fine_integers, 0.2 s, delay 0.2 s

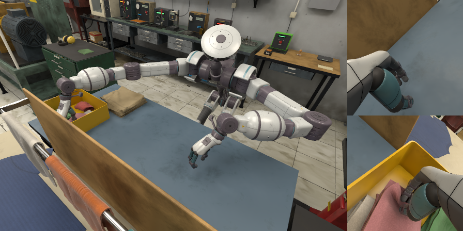R 963 -572 37, -25 -5 -97, 95 19 -26, 6, tips 22 46 152, 30 72 153, 6 73 153. L 732 236 79, -1 0 -100, -94 34 0, 39, tips 22 -28 153, 30 -88 155, 5 -88 155. Base. Camera 1312 462 825, -65 -45 -61, -60 80 5
96276,-57207,3652,-18768,-22909,2974,604,2187,4602,15246,3007,7224,15339,582,7267,15302,73198,23617,7857,18031,-25658,-15,3943,2163,-2796,15307,2980,-8778,15457,545,-8778,15478,0,0,0

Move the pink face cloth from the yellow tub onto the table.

97368,-56989,3338,-18755,-22901,2995,813,2180,4569,15199,3011,7385,15353,579,7403,15366,73271,23591,7840,18027,-25655,-26,3940,2092,-2852,15309,2976,-8783,15455,548,-8783,15474,-1,-7,0
